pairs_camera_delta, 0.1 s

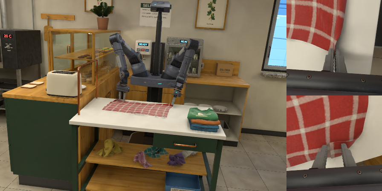R -190 28 2263, -11 95 28, -93 -20 30, 30. L 257 73 2221, -33 94 6, 13 -1 99, 3. Base. Camera 1452, 6 -96 -27

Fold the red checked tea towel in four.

R: position x=-1 y=+7 z=+2 rotation rx=-0.1 ry=+0.0 rz=+0.0 | L: position x=+0 y=+0 z=+1 grip=+2 | base forward=+0 left=+0 turn_left=+0.0
